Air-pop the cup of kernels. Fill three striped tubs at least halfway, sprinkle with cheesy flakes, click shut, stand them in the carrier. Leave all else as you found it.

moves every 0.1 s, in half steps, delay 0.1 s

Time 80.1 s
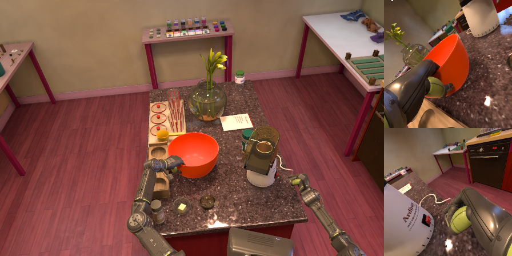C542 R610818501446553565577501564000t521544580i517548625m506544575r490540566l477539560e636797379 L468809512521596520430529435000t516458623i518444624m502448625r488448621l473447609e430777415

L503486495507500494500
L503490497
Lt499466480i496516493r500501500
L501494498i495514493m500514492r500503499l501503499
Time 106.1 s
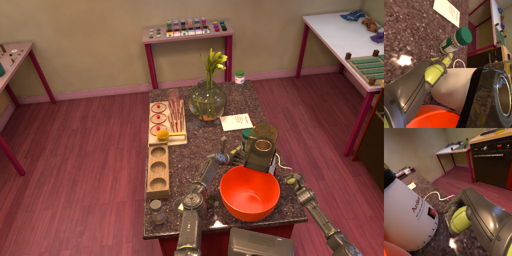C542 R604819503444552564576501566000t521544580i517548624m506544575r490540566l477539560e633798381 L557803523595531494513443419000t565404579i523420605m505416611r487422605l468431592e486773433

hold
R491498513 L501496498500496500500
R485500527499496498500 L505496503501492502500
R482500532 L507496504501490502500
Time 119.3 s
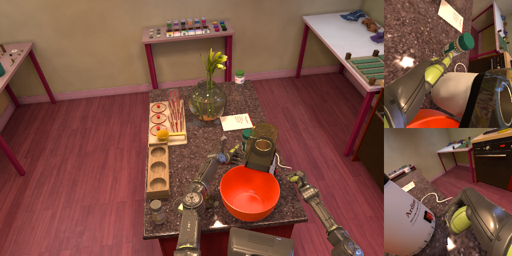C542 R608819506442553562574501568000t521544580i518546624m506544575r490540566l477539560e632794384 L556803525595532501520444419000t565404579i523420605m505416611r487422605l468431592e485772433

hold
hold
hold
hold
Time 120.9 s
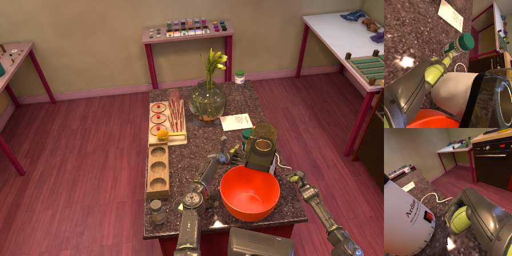C542 R608819506442553562574501568000t521544580i518546624m506544575r490540566l477539560e632794384 L556803525595532501520444419000t565404579i523420605m505416611r487422605l468431592e485772433

hold
hold
hold
hold
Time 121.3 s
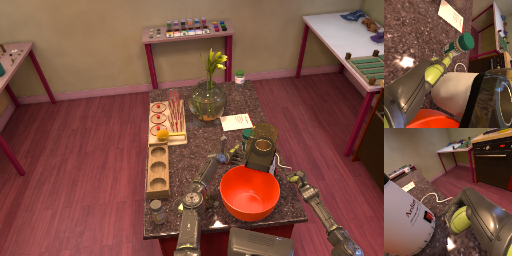C542 R608819506442553562574501568000t521544580i518546624m506544575r490540566l477539560e632794384 L556803525595532501520444419000t565404579i523420605m505416611r487422605l468431592e485772433

hold
hold
hold
hold
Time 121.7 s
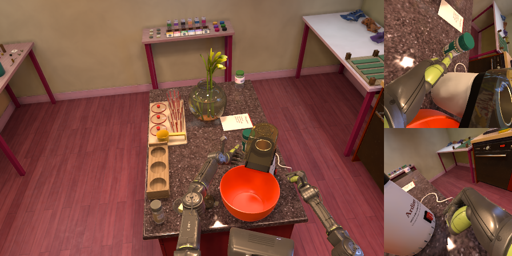C542 R608819506442553562574501568000t521544580i518546624m506544575r490540566l477539560e632794384 L556803525595532501520444419000t565404579i523420605m505416611r487422605l468431592e485772433

hold
hold
hold
hold
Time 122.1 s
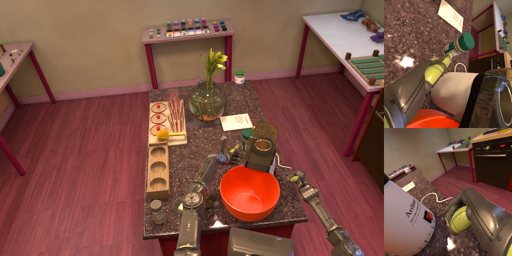C542 R608819506442553562574501568000t521544580i518546624m506544575r490540566l477539560e632794384 L556803525595532501520444419000t565404579i523420605m505416611r487422605l468431592e485772433

hold
hold
hold
hold
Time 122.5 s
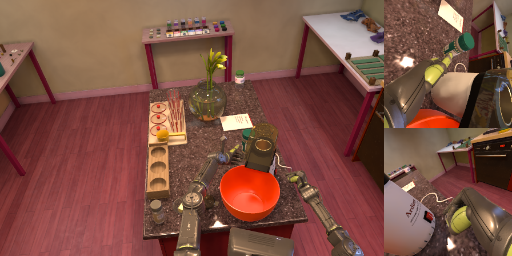C542 R608819506442553562574501568000t521544580i518546624m506544575r490540566l477539560e632794384 L556803525595532501520444419000t565404579i523420605m505416611r487422605l468431592e485772433

hold
hold
hold
hold
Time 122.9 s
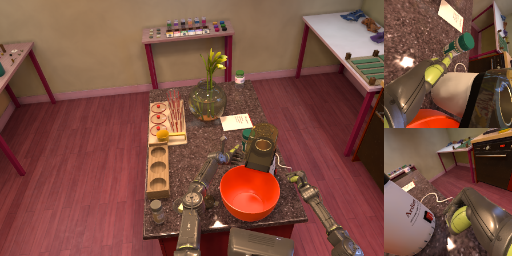C542 R608819506442553562574501568000t521544580i518546624m506544575r490540566l477539560e632794384 L556803525595532501520444419000t565404579i523420605m505416611r487422605l468431592e485772433

hold
hold
hold
hold
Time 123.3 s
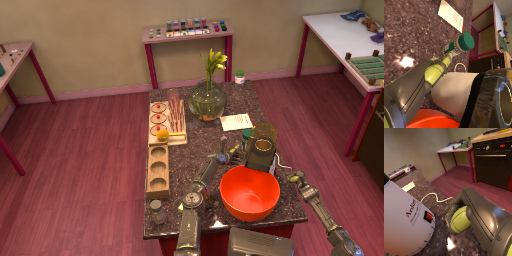C542 R608819506442553562574501568000t521544580i518546624m506544575r490540566l477539560e632794384 L556803525595532501520444419000t565404579i523420605m505416611r487422605l468431592e485772433

hold
hold
hold
hold
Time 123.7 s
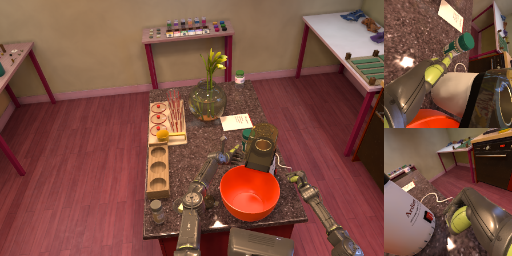C542 R608819506442553562574501568000t521544580i518546624m506544575r490540566l477539560e632794384 L556803525595532501520444419000t565404579i523420605m505416611r487422605l468431592e485772433

hold
hold
hold
hold
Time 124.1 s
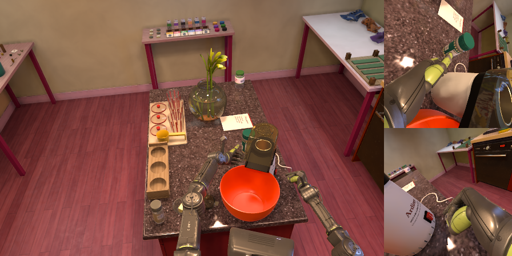C542 R608819506442553562574501568000t521544580i518546624m506544575r490540566l477539560e632794384 L556803525595532501520444419000t565404579i523420605m505416611r487422605l468431592e485772433

hold
hold
hold
hold
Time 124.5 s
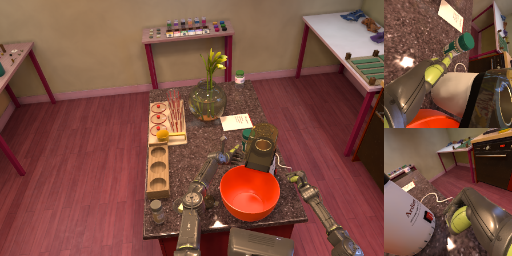C542 R608819506442553562574501568000t521544580i518546624m506544575r490540566l477539560e632794384 L556803525595532501520444419000t565404579i523420605m505416611r487422605l468431592e485772433

hold
hold
hold
hold
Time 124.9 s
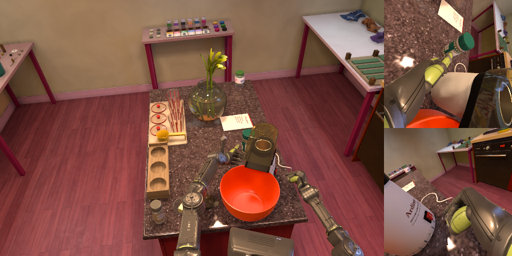C542 R608819506442553562574501568000t521544580i518546624m506544575r490540566l477539560e632794384 L556803525595532501520444419000t565404579i523420605m505416611r487422605l468431592e485772433

hold
hold
hold
hold
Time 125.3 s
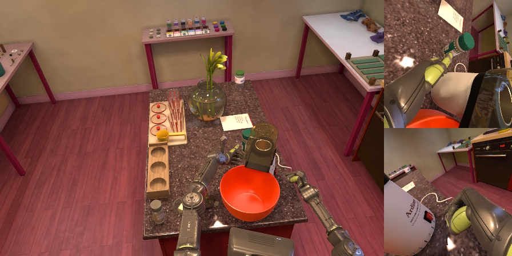C542 R608819506442553562574501568000t521544580i518546624m506544575r490540566l477539560e632794384 L556803525595532501520444419000t565404579i523420605m505416611r487422605l468431592e485772433

hold
hold
hold
hold
